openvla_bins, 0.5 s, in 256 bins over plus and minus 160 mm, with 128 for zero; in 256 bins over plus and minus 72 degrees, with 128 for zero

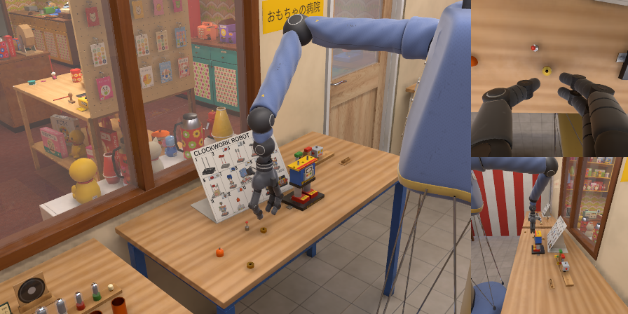R 111 200 1705, 5 90 42, 74 -32 59, 34, tips 0 -29 177, 15 27 179, -15 27 178. Base. Camera 1000, -5 -91 -42

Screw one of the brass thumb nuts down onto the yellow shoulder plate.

125 143 129 128 123 126 58 128 128 128 128 128 128 128 128 128 128 128 128
